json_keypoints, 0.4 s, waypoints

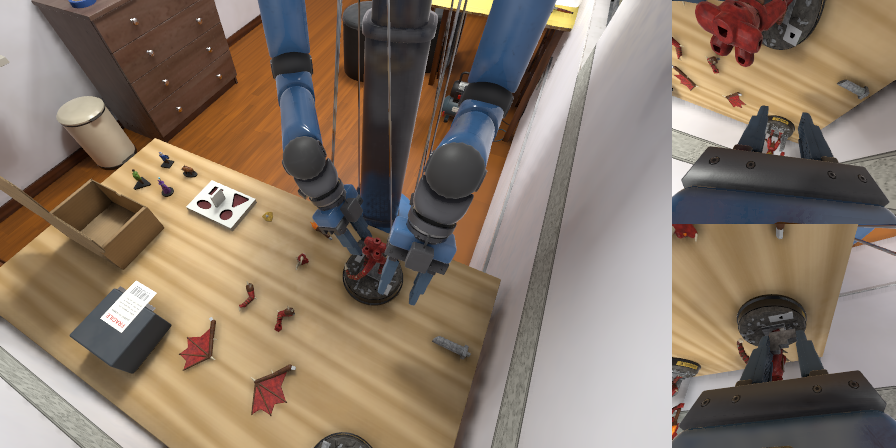R 389 5 84, 15 49 -86, -96 29 0, 35. L 512 96 157, 44 -18 -88, 8 98 -16, 43. Base. Camera 749 66 687, -54 -17 -83, -23 97 -4
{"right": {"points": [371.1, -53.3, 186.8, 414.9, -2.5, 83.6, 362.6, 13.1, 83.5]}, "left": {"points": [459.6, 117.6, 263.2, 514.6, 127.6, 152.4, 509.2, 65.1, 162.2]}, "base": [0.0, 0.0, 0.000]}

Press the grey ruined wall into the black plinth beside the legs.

{"right": {"points": [369.7, -50.6, 173.0, 397.5, 3.3, 69.0, 378.4, 9.2, 68.9]}, "left": {"points": [454.5, 115.5, 259.3, 513.8, 131.7, 151.5, 509.2, 68.8, 158.2]}, "base": [-0.1, 0.0, 0.000]}
